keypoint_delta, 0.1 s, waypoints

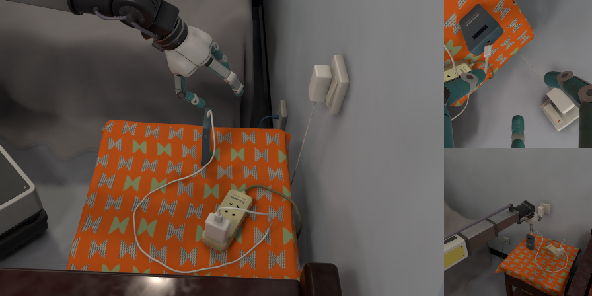R 35 590 706, 59 80 12, 75 -60 29, 81, tips 0 -54 147, 40 23 147, -39 23 147. Camera 1382, 5 74 67, 100 -6 0

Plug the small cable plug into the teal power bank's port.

R515509490482495522447540527t500512500i487492500m513492500
